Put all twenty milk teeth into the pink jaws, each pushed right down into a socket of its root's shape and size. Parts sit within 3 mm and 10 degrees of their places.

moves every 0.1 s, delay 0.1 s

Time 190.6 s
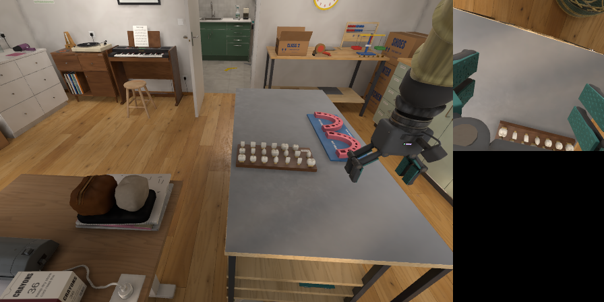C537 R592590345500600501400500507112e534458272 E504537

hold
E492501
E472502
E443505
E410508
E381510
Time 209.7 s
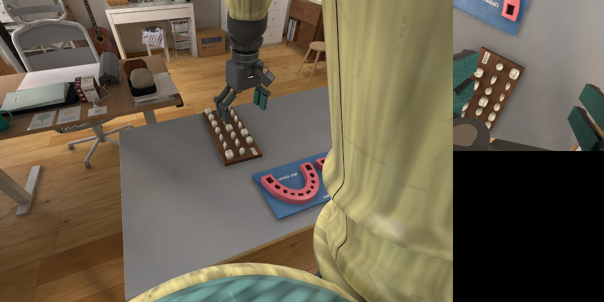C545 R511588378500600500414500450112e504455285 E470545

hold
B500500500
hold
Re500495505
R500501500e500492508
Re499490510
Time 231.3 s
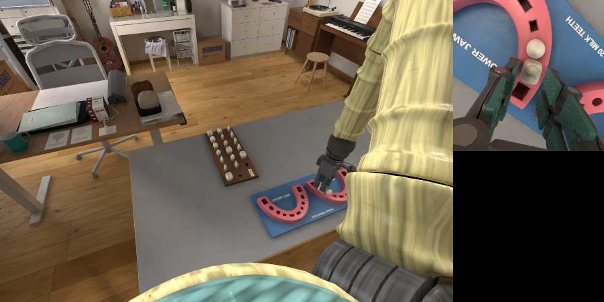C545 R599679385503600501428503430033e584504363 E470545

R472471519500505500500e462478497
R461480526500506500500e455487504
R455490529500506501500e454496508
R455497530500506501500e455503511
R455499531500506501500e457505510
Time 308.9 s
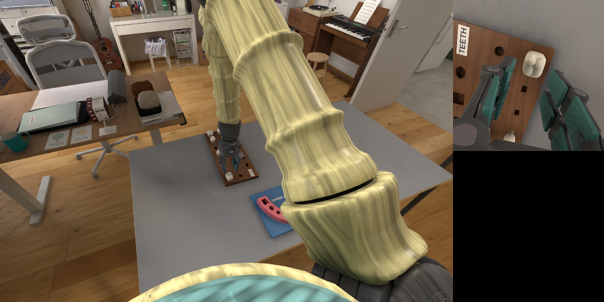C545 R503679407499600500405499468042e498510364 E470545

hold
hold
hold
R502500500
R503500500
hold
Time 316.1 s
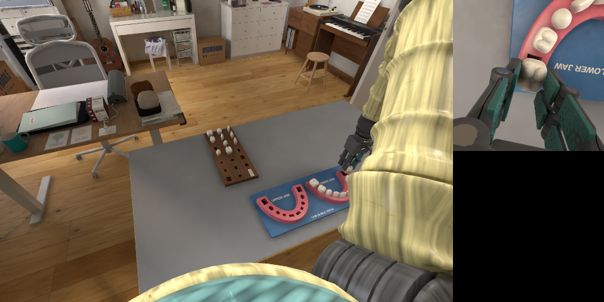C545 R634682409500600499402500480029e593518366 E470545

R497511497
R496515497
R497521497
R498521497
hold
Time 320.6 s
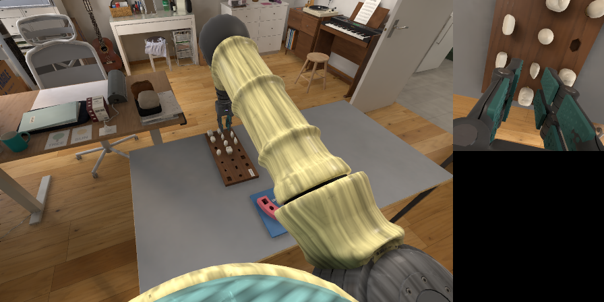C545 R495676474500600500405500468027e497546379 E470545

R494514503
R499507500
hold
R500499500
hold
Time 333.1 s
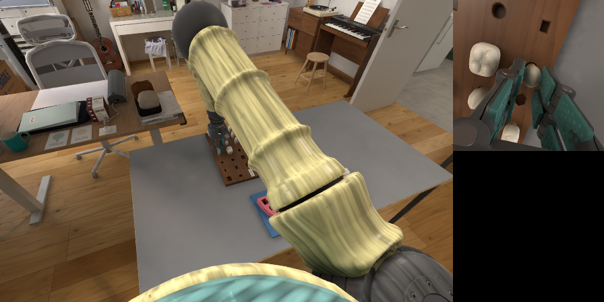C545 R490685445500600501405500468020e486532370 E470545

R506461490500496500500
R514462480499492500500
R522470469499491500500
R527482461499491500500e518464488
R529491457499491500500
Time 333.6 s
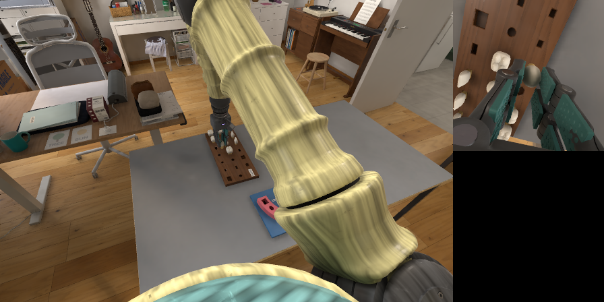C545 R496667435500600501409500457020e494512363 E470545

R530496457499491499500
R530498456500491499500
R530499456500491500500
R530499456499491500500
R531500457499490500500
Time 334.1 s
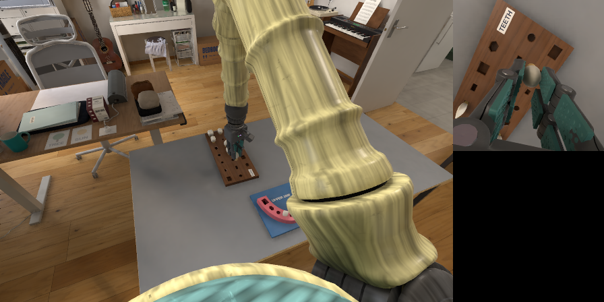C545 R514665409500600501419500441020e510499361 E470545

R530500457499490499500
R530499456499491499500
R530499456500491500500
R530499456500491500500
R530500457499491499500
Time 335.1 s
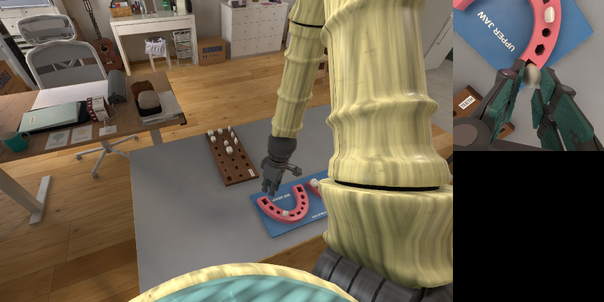C545 R544668365499600501443500418020e546491361 E470545

R510512484499495499500
R504510492500497500500
R501506497500498500500
hold
hold
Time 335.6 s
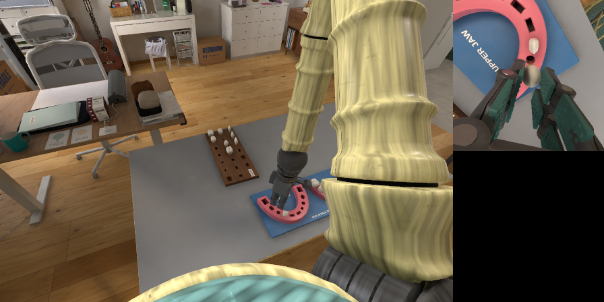C545 R548673359500600500449500414020e548496364 E470545

hold
R500499500
R500502500
R500513500e503514510
R500524499501500499500e501526519
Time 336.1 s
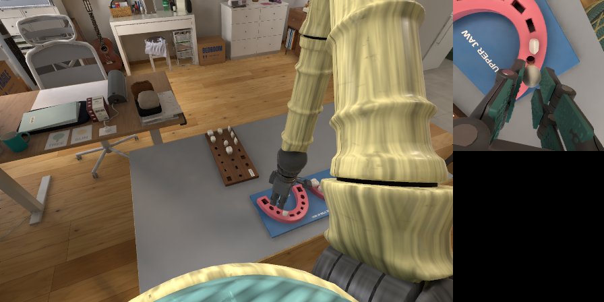C545 R548674359500600500449500414020e549498366 E470545

R501525500e500526519
R500520500e502522515
R500517499500500500500e503519512
R500515499e502518510
R500510500e502511506
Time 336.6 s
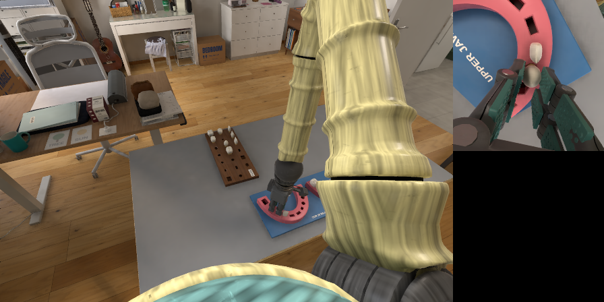C545 R548686359501600501449501414020e549510374 E470545

Re501504502
hold
hold
R499501500500500500510
R499501500500500500508
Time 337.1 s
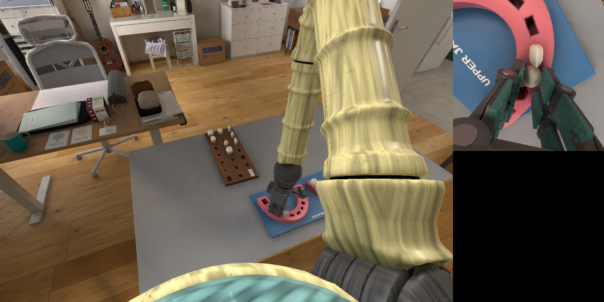C545 R548687359501600500449501414021e549511375 E470545

hold
hold
R500496499
R500489499
R500481500
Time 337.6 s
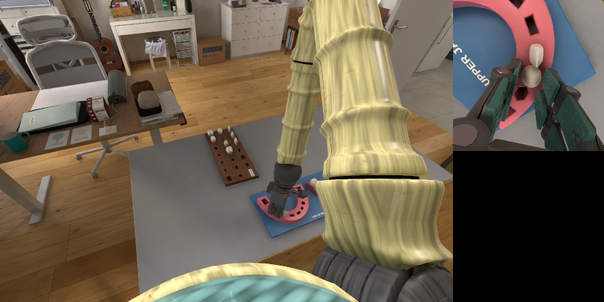C545 R548685359501600501449501414029e549509373 E470545

R499474500
R495471507500502500508
R487470521500505500500
R479476534500507500500
R473485541500508500500
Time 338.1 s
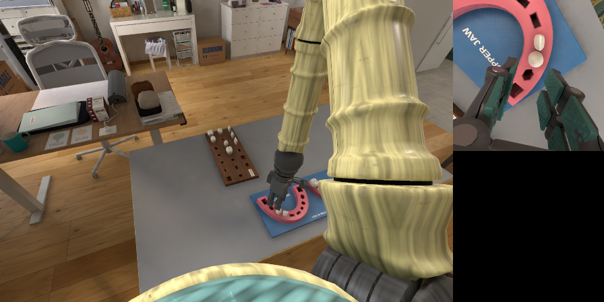C545 R545672365501600501445501417037e542494363 E470545

R472493544500508500500
R472498545500508500500
R472500546500508500500
R472500545500508500500
R472500545501507501500e470511503
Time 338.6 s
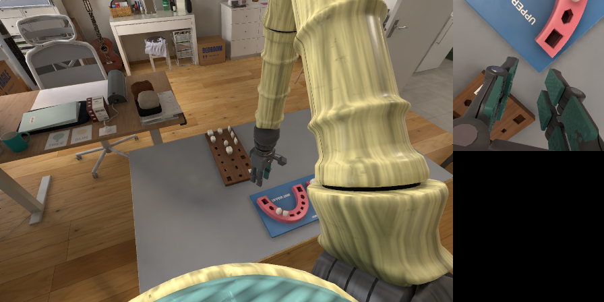C545 R529669391501600500432501427037e524496362 E470545

R472500545501507501500e470513503
R472500545501508500500
R472500545501508500500
R472500545501507501500
R472500545500507501500
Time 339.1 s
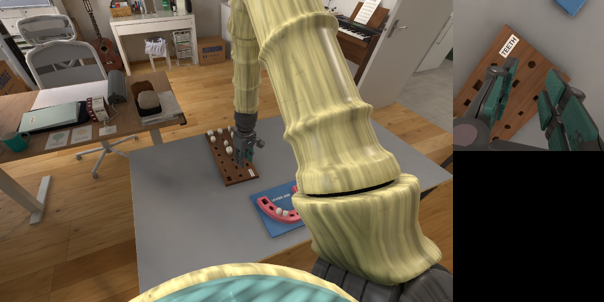C545 R514669416501600500422501437037e508504364 E470545

R473500545500508500500
R472500545501508500500
R471501544501508501500e477525505
R473501545501508501500
R473501545501507500500
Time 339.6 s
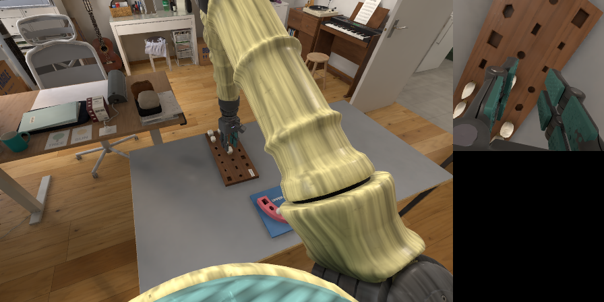C545 R500669438500600500414500448037e495518367 E470545

R473502545501507500500
R472505545501508500500
R473508544501508501500
R476513539501507501500
R482517531501507501500e493540510
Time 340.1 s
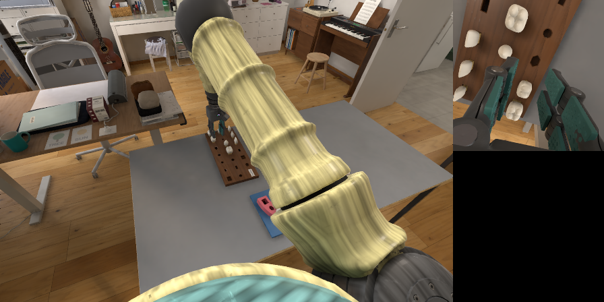C545 R484672464500600500407500462037e488538373 E470545

R489518521501505500500e495533507
R495516510501503500500e499521505
R499510503501502500500
hold
hold
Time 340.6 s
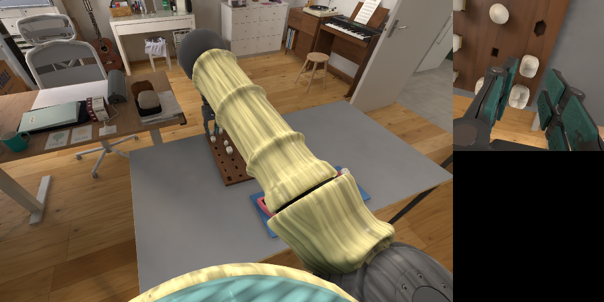C545 R481679470500600500405500468037e486549375 E470545

hold
hold
R501513500
R502524501
R501525501
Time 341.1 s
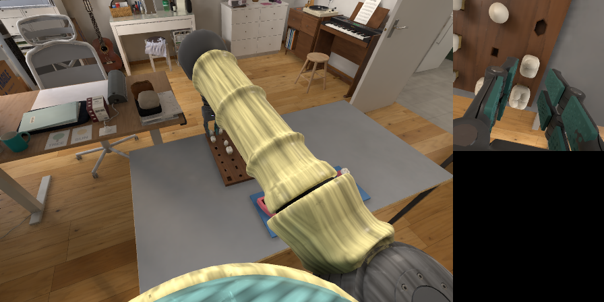C545 R481683470500600500405500468037e487553377 E470545

R500516501
R499507499
hold
hold
R500500500500500501463
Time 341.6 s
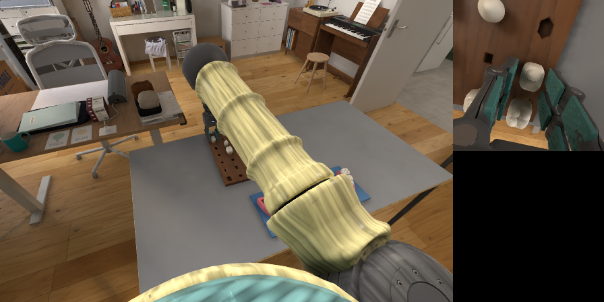C545 R481689471500600500405500468037e487556377 E470545

hold
hold
hold
hold
hold
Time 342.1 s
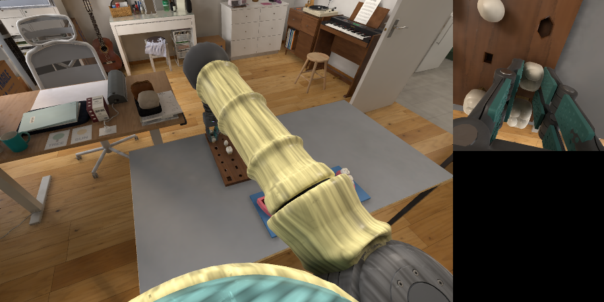C545 R481689471499600500405500468023e488556377 E470545

hold
R500493499
R500484499
R500473500
R501465498
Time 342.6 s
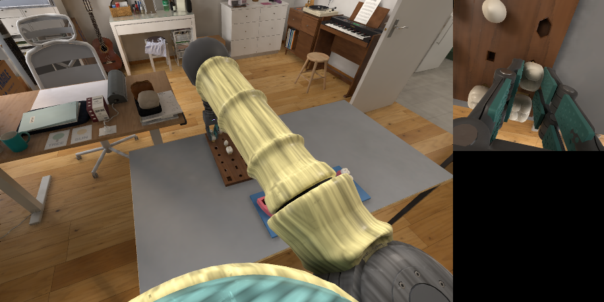C545 R481681470499600501405499468023e488551376 E470545

R506460488500498499500e497461488
R513461476500496499500e498452484
R521470464500495500500e502450483
R526482456499494500500e508454485
R528492452499494500500
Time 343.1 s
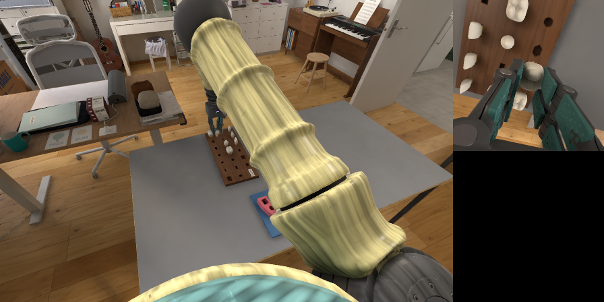C545 R491666454499600501408500460023e489527369 E470545

R529496452499495499500
R529499451499495499500
R529499450499495500500
R529499451499495500500
R529500451499494500500e521475493
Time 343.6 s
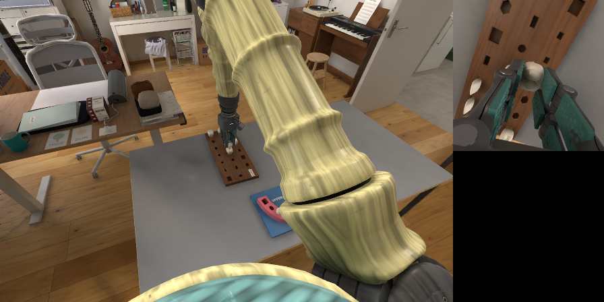C545 R506665427499600501413500451023e500508364 E470545

R528500451499494499500e521477493
R528500451499495499500e527479495
R528499451499495500500e529480495
R529499452499495500500e530482496
R529499452499495500500e531484496
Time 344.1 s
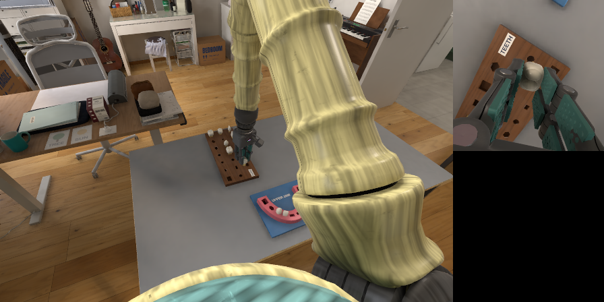C545 R520666404499600501418500443023e515497361 E470545

R528500451500494500500
R528501451500494499500
R528501452499495499500
R528504452499495500500
R528506453499495500500
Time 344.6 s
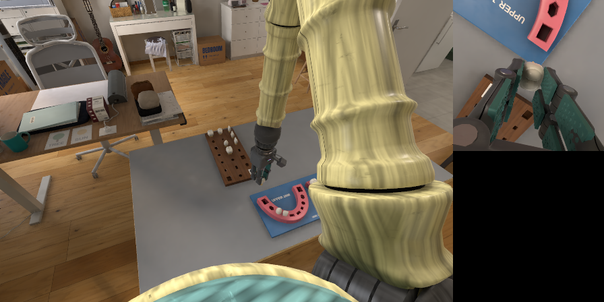C545 R537667375499600501425500434023e535491360 E470545

R523510462500495500500
R516512472500496499500
R509512483499497499500
R504510493
R501506497500499500500
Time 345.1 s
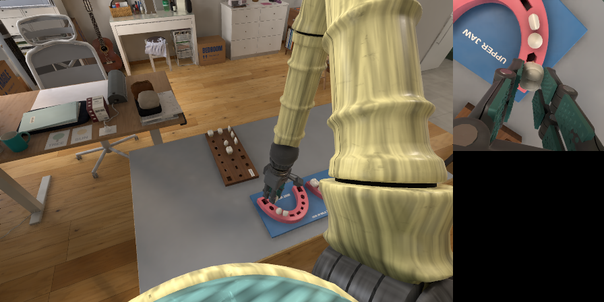C545 R543673364499600500428500430023e546495364 E470545

hold
hold
hold
R500512500499500499500
R500524500499500498500
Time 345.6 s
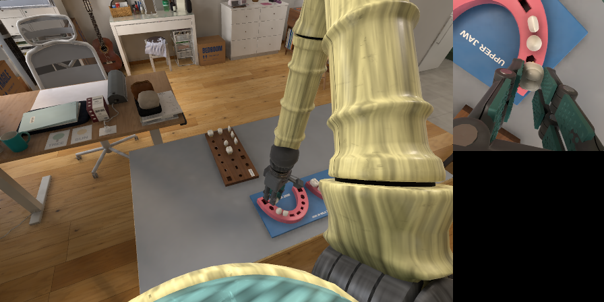C545 R543675364500600500429500430023e546498366 E470545

R499526501
R499520500
R500516498
R500515499
R500510500
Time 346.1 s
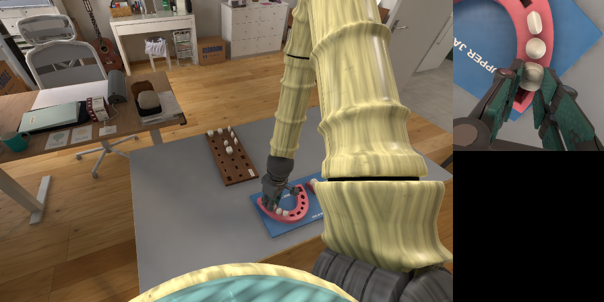C545 R543687364501600500429501430024e545510374 E470545

R500504500
hold
hold
R500501499500500500510
R500501499500500500509
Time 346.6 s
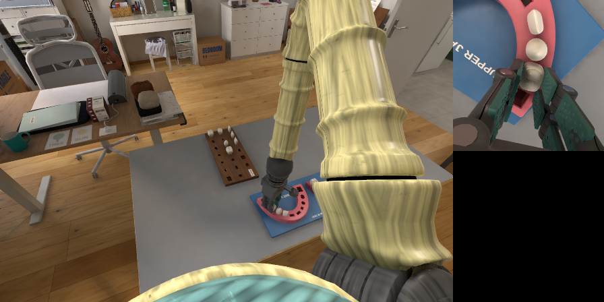C545 R543687364501600500429500430023e545510374 E470545

hold
R500500500
R500496500
R500490500
R499481500
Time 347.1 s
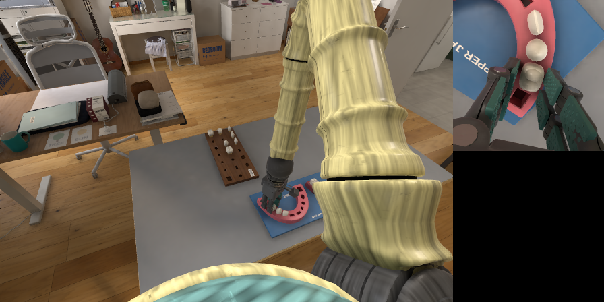C545 R543684364501600499429500430033e545509373 E470545

R499474500
R495471507500501500510
R489470522500504500500
R483476535500506500500
R479485543500507500500
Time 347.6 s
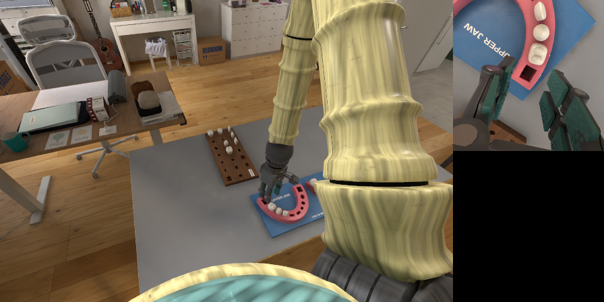C545 R539671373501600500425500433043e537494363 E470545

R477493547500507500500
R477498548500506500500e465506500
R477500547501506500500
R476500547501507500500
R477500548501507500500
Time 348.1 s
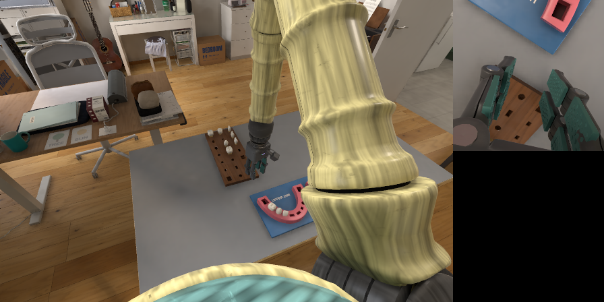C545 R527669398501600500418501443043e519498363 E470545

R478500548501507501500
R478500547501507501500
R478500547501506500500e472520505
R477501547501506500500e472523506
R476502547500506500500e476525507
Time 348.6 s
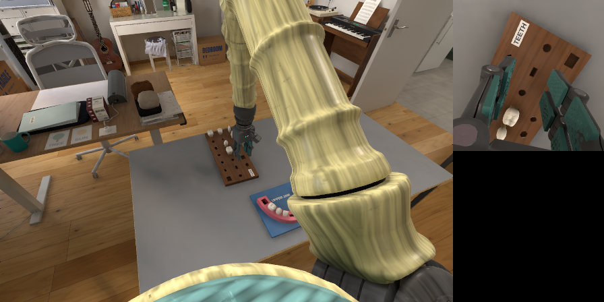C545 R515669424501600500411501454043e504508366 E470545

R478505547500507501500e480528509
R479509546501507501500e482532510
R481513541501506500500e486533511
R484517532501506500500e490531511
R490517521501505500500
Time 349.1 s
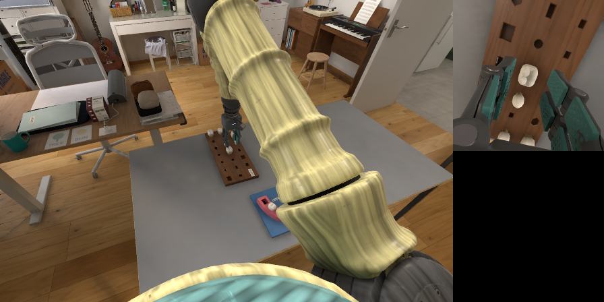C545 R504676448500600499406500466042e495525371 E470545

R496516510
R499510504501501500500
R500504500
hold
hold
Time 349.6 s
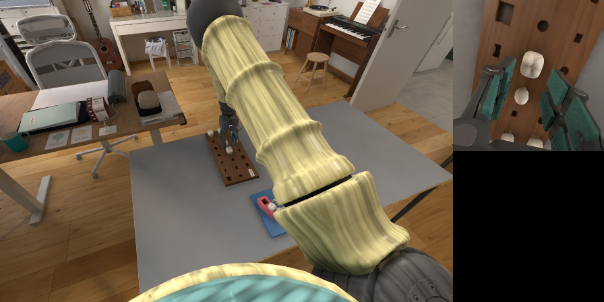C545 R503679450500600500405500468043e494531373 E470545

hold
R500513499501500501500
R500524499
R500525498
R499516499
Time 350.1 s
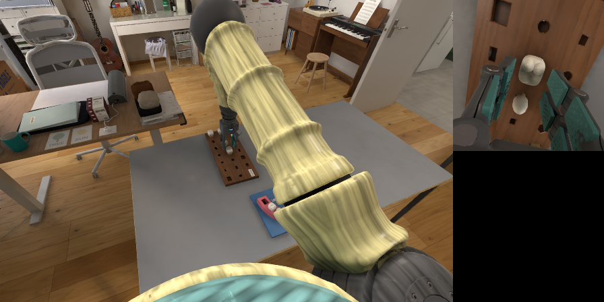C545 R503688449500600501405500468043e495536375 E470545

R500507499
hold
hold
R500500500500500500460
R500500500500500500460
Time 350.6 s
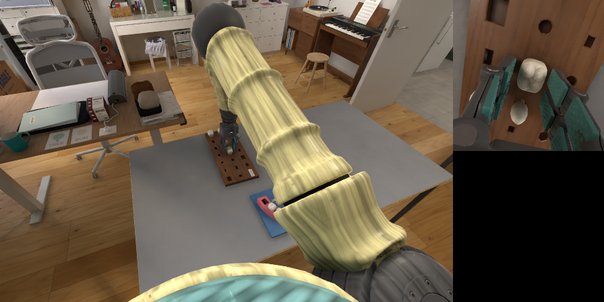C545 R503689449500600501405500468041e495537376 E470545

R500500499500500500460
R499499499
hold
hold
hold
hold
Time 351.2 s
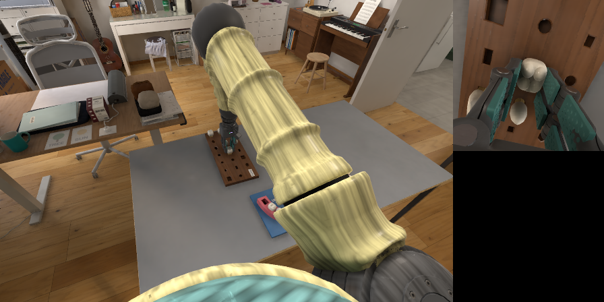C545 R503689449500600501405500468028e495537376 E470545

hold
R500493500
R500485500
R500474499
R501465497e497474488
R505459489500499500500e499465484
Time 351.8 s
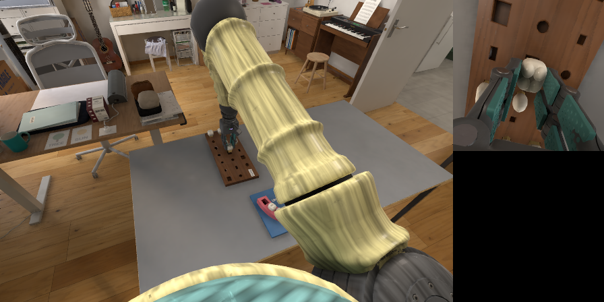C545 R503679449499600501405500468028e495529373 E470545

R510461476500497500500
R516470463500497500500
R521481455499497500500
R522491451499496500500
R523497450499496499500
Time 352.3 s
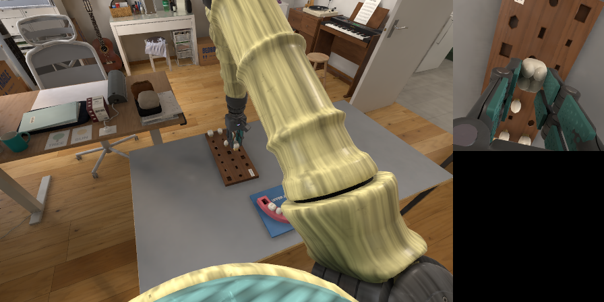C545 R513665427499600501408500461028e503508364 E470545

R523499450499497499500
R523499450499497500500e522479493
R523500450499497500500
R523500450499497500500
R523500450499497500500
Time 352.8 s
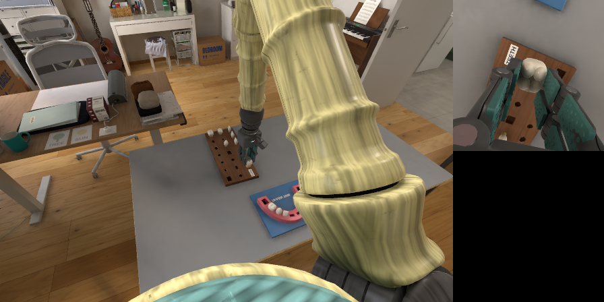C545 R524666402499600501410499457028e517496361 E470545

R523501450499497500500
R523504450500496500500
R522507452500496499500
R518510460499497499500
R513512471499498500500
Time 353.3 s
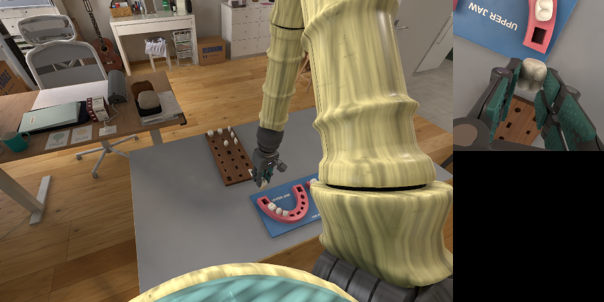C545 R536669376499600501413499451028e535493362 E470545

R507512483499499500500
R504510492
R501505497500499500500
hold
hold
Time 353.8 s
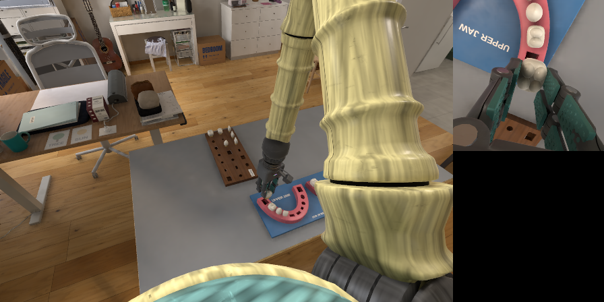C545 R538673372499600500414499449028e541496365 E470545

hold
R500513500499500499500
R500525500
R499526500
R499519500500500500500
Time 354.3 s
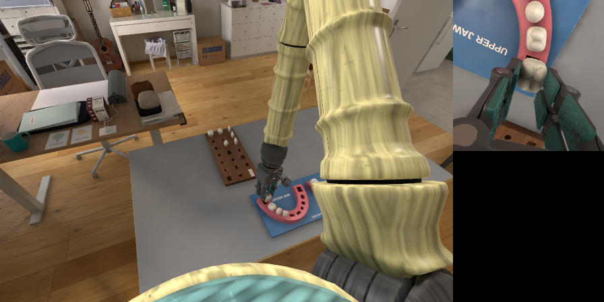C545 R538681372500600499414499449028e540504370 E470545

R500516499
R500515499
R500510499
hold
hold
